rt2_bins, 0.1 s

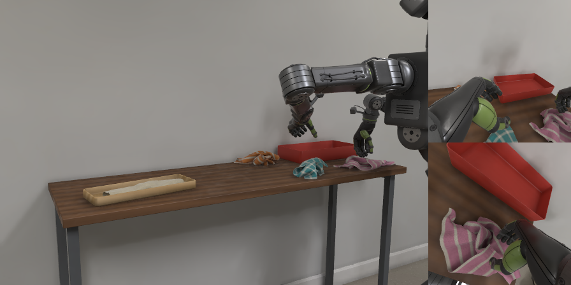R 378 -98 55, -43 4 -90, 90 -8 -43, 44, tips 15 17 124, 21 76 125, 4 76 125, -13 77 122, -28 79 109. L 407 200 161, 14 -70 -70, -98 -2 -18, 51, tips 15 -14 124, 21 -80 125, 4 -80 125, -13 -80 122, -28 -82 109. Base. Camera -851 1285 376, 88 -45 -16, -46 -89 0

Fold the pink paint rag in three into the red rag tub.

0 127 128 127 128 128 128 137 128 128 128 128 128 128 128 128 128 128 128 128 128 128 128 128 128 128 128 128 128 120 128 128 128 128 128 128 128 128 128 128 128 128 128 128 128 128 128 128
